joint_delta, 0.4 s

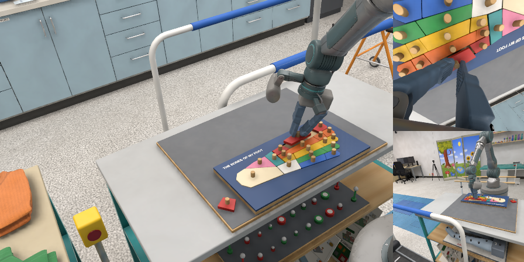R joints 15 17 122 20 37 10, 488 -65 861, 15 18 -97, 63 74 23, 11. Torso joints 54. Base. Camera -133 571 1508, 73 -36 -58, -51 -85 -11

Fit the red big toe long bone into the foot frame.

R500513506514482485498 B500500500
